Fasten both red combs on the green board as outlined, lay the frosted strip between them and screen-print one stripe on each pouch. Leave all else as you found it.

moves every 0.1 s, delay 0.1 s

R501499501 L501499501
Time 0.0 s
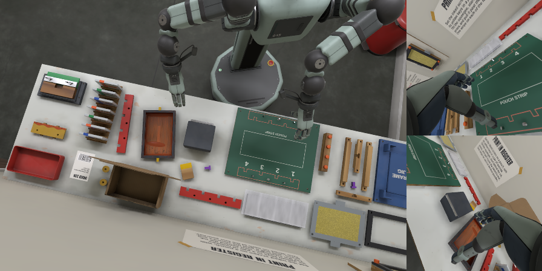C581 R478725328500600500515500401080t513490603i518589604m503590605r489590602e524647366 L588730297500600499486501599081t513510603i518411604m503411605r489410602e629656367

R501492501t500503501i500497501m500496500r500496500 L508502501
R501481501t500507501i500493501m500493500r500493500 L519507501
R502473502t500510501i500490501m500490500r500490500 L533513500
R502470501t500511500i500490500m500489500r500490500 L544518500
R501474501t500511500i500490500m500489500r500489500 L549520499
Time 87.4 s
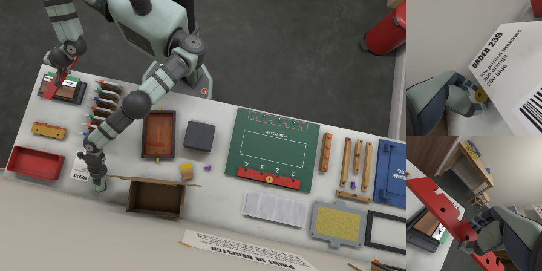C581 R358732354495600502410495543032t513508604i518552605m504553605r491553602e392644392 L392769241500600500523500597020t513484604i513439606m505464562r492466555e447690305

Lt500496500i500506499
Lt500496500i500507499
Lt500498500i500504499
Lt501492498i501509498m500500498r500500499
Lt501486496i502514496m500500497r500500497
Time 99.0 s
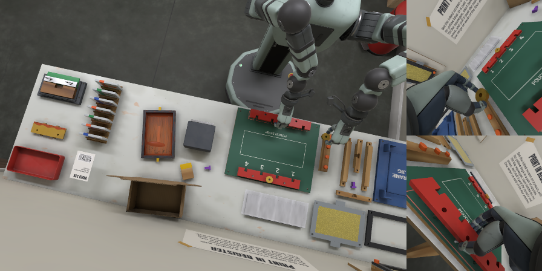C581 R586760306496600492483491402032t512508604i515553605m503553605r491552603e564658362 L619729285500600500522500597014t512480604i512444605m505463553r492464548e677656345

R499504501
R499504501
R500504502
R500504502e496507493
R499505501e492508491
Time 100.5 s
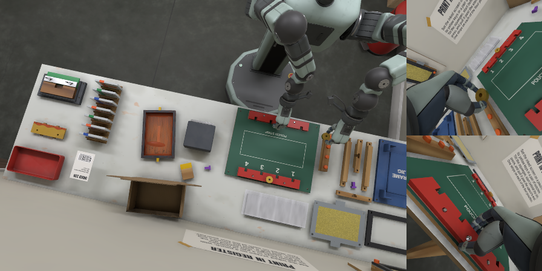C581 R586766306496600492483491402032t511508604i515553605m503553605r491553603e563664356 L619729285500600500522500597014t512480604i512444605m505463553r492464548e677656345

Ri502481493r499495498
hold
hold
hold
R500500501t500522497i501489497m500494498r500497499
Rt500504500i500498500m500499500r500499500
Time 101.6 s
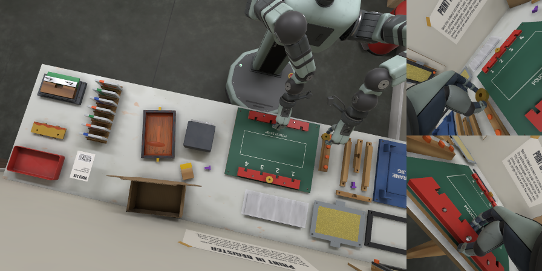C581 R586766306496600492483491402036t511506604i516555606m503555606r489554603e564664357 L619729285500600500522500597014t512480604i512444605m505463553r492464548e677656345

Rt500497500i501512499m500510500r500510500
Rt501497501i501514500m500514500r500511500
Rt501498501i501513500m500513500r500511500
Rt501500501i501507500r500510499
hold
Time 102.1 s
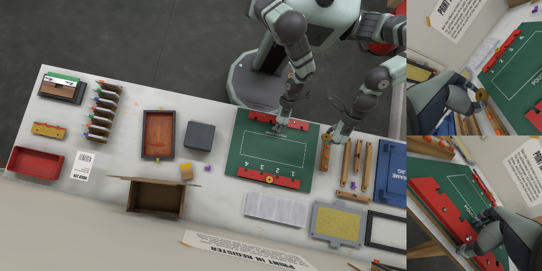C581 R586766306496600492483491402055t512502604i517570606m503569606r489567603e564664357 L619729285500600500522500597014t512480604i512444605m505463553r492464548e677656345

R499495501t500501500
R499483500t500501500r500501500
R496476494498500500500t500502500
R489480480495500500500t500502500
R482487464493499501500t500503500
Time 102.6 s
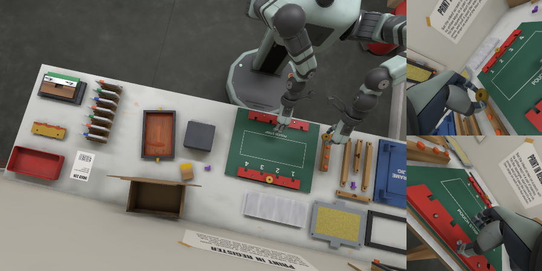C581 R585759304496599490483489402056t512503605i517572605m503571605r489572602e561660360 L619729285500600500522500597014t512480604i512444605m505463553r492464548e677656345

R476492452492499501500t500503500
R473494447491499501500
R472494446489499501500t500502500
R472494446489499501500 L496501505
R472494446489499501500 L488507512
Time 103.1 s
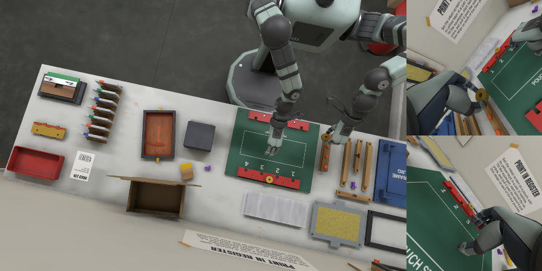C581 R571755276494596473485473405052t513506605i517572605m503571605r489572602e553666355 L619729285500600500522500598014t512480604i512444605m505463553r492464548e677656345

R472494445489499501500 L479515520
R472495445490499500500 L469522527
R474495448490499500500 L463526532
R478495455491499500500 L461527534
R483496465493499500500 L462527535t501491498
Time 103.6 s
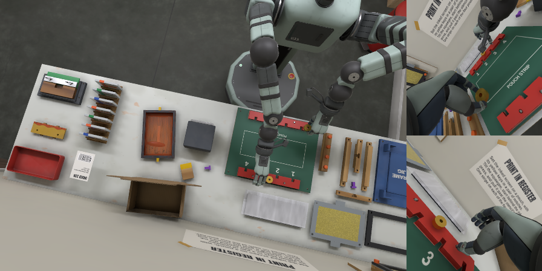C581 R556752245493590456487456411052t513507605i517572605m503571605r489572602e548679346 L604740298500600500522500597014t512480604i512444605m505463553r492464548e665655343

R489497476494500500500 L464527533t502489498i502510498
R493498486496500501500 L469525529t501491498i501508498r500500499
R498498494 L476522523t501492498i501507498
L484519516t501493498i501508498
L493516508
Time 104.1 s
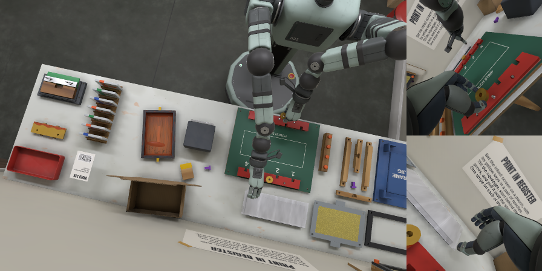C581 R551751235493586450488450414052t513507605i517572605m503571605r489572602e547689342 L587754312500600500523500597013t512479604i512444605m505463553r492464547e640658342

R501500502 L499512502r500500501
L501506500
hold
L501499501
hold
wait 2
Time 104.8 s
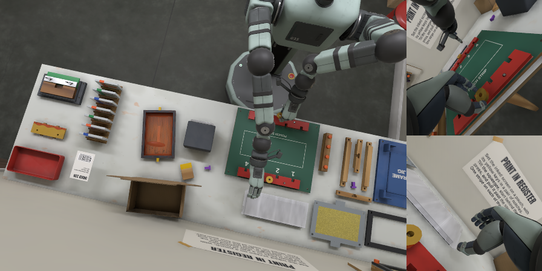C581 R551751235493586450488450414052t513507605i517572605m503571605r489572602e547689342 L586759313500600500523500597014t513480604i513444605m505463553r492464548e635661341

hold
R501499501
hold
R502499501 L501499501
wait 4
L501501500
L501503498500499500500
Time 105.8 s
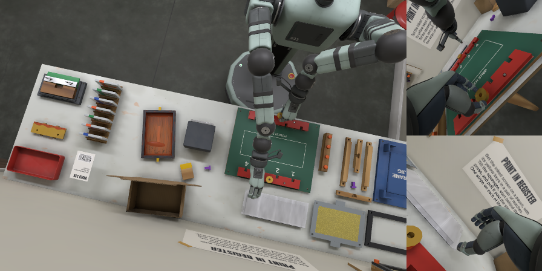C581 R552751235493586450488450414052t513507605i517572605m503571605r489572602e548689342 L586759313500600500523500597014t513480604i513444605m505463553r492464548e635660341

L501503497
L500503498
L500503498500499500500e500506494
L501503498
L502503498
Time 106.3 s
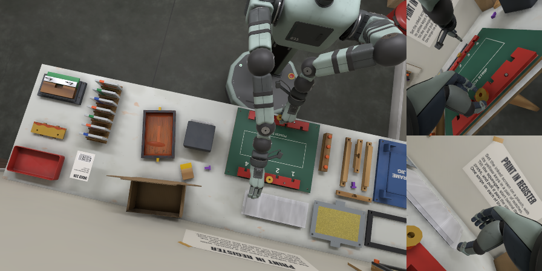C581 R552751235493586450488450414052t513507605i517572605m503571605r489572602e548689342 L586761311500600500521500598014t513480604i513444605m505463553r492464548e635662339

L502503498
L501503498
L502503498t500489498i501508498
L500499501t501487497i501508498r500500499
L500499501t501485497i501508498
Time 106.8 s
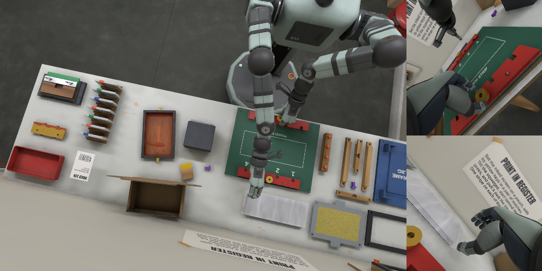C581 R552750235493586450488449415052t513507605i517572605m503571605r489572602e548689342 L587762310500600500521500598014t512481604i513446605m505463553r492464548e635664338

Lt501486497
Li502509497
hold
hold
L499500500t501486497i501510498
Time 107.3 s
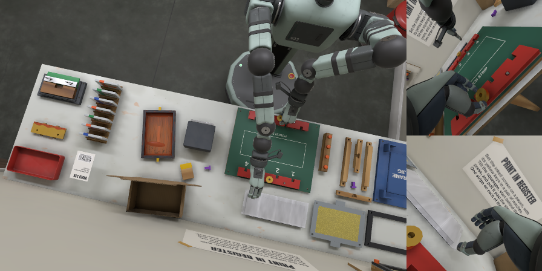C581 R552751235493586450488450414052t513507605i517572605m503571605r489572602e548689342 L587762311500600500521500598013t512480604i513446605m505463553r492464547e635663338

L498500501t501484496i501512497
L499500500t502482495i502513496
L501501499i503514495
L502501500t503482495
L501500502i502513496
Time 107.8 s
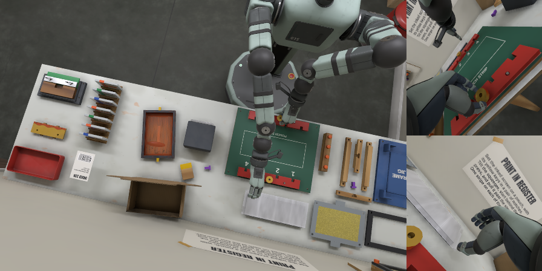C581 R552751235493586450488449415052t513507605i517572605m503571605r489572602e548689342 L587762310500600500521500598013t512480604i514447605m505463553r492464547e635664338

L500500501
hold
L499500500
hold
hold
L500500501
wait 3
Lt503485496i501512496
Lt501494499i500505499
Lt500501500i501500500
Li501499500
hold
Lt501500500i500499500
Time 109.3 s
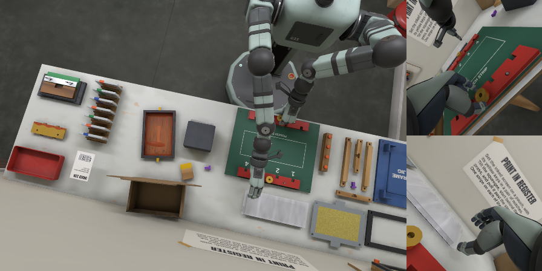C581 R552751235493586450488450414052t513507605i517572605m503571605r489572602e548689342 L587762311500600500521500598015t511482604i514444605m505463553r492464547e635663338

Lt500502500i500498500
Lt501506500i500492500m500500502r500501502
Lt501510500i500489500m500500505r500501504
Lt501508500i499490500r500502505
Lt500503500m500500505r500501505
Lm500500504r500501504
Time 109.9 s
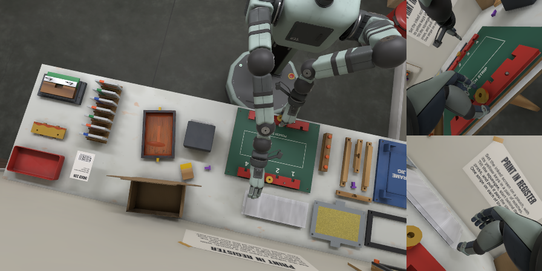C581 R552751235493586450488450414052t513507605i517572605m503571605r489572602e548689342 L586762311500600500521500598030t512491604i513433605m505463558r492466551e635663338

Lm500501504r500500503
L499503502r500500502
L497508504
L497507503
hold
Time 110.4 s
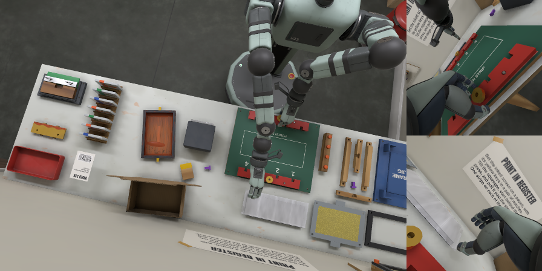C581 R552751235493586450488450414052t513507605i517572605m503571605r489572602e548689342 L586764311500600500521500598030t512490604i513432605m505464562r492466555e633665338

L500500501
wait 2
L502496506
L503493510
L500494513
L495498515
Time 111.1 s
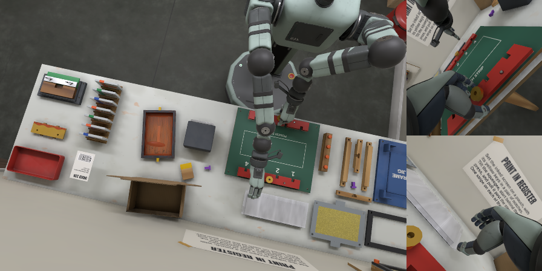C581 R552751235493586450488450414052t513507605i517572605m503571605r489572602e548689342 L586763313500600500521500598030t512490604i513431605m505464562r492466555e633664339

L494500516
L497500516i500505500
L502500515i500509500
L508500513i500512500
L513500510i499514500
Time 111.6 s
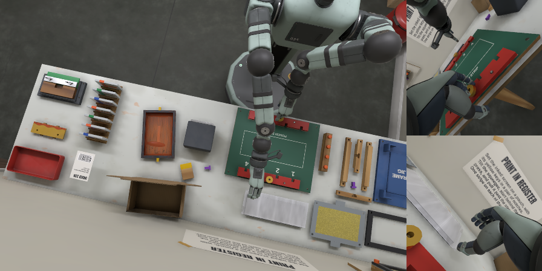C581 R551751235493586450488450414052t513507605i517572605m503571605r489572602e548689342 L583763320500600500521500598034t512490604i514423605m505464562r492466555e629662342

L517500505i498514500
L519500498
L516501493i497502499
L509501490i497498500
L504500489i498495500
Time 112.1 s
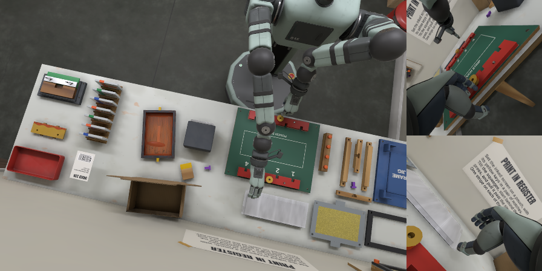C581 R552751235493586450488449415052t513507605i517572605m503571605r489572602e548689342 L590763321500600500521500598026t512490604i513440605m505464562r492466555e633661342

L498499488i499492501
L494499490i500492500
L489500494i500491500
L485500498i501492500
L484499504
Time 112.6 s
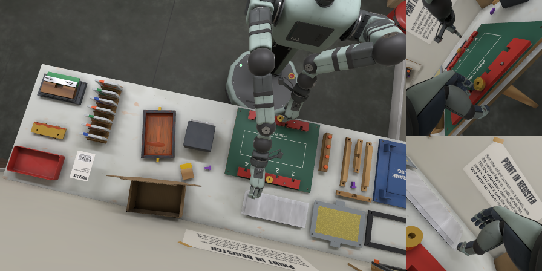C581 R552751235493586450488450414052t513507605i517572605m503571605r489572602e548689342 L590763315500600500520500598029t512490604i511432605m505464562r492466555e634662339

L487499509i502500500
L491499512i503503500
L496499514i502506501
L501500515i502509501
L507500513i500511501
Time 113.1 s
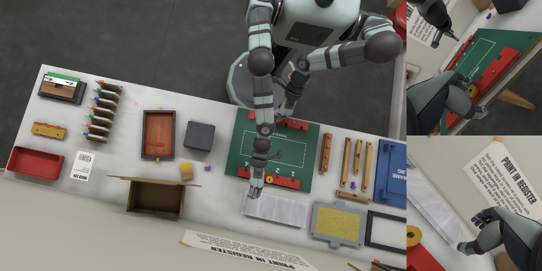C581 R552751235493586450488450414052t513507605i517572605m503571605r489572602e548689342 L584763318500600500521500598034t512490604i513422605m505464562r492466555e629663342

L512500510i500514500
L516500506i498514500
L519500500i496513499e510501493
L518500493
L511501489i497499500
